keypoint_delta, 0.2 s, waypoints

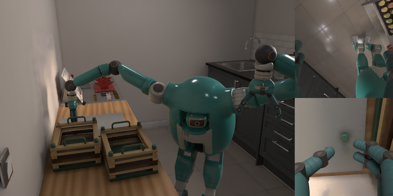R -478 647 1539, 1 100 -2, 24 -3 -97, 30, tips 0 -24 145, 12 23 147, -12 23 147. L 425 382 942, 0 100 0, -91 0 40, 126, tips 0 75 145, 12 -74 147, -12 -74 147. Base. Camera 1552, -1 31 95, 100 2 0

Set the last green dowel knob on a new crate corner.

R500525500500499500500499500i500500500m500500500 L500500500
